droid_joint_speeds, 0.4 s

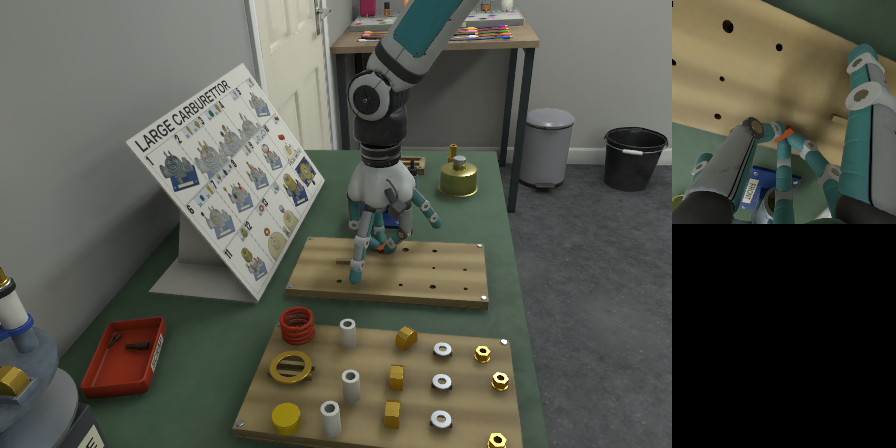R joints 3 39 104 1 37 14, 588 -25 30, 0 0 -100, 95 -30 0, 8, tips 0 -11 146, 101 -33 139, 7 11 146, -7 10 146, -100 -32 139. Torso joints 704. Base. Camera 298 615 492, 44 -74 -51, -88 -47 -7

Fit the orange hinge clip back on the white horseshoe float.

[0.00, -0.02, 0.00, 0.00, 0.02, 0.00, 1.00, 0.000, 0.000, 0.000, -0.013, 0.004, 0.009, 0.003, -0.002, 0.000, 0.000, 0.000, 0.000, 0.008, 0.002, 0.004, 0.000, 0.000, 0.000, 0.000]
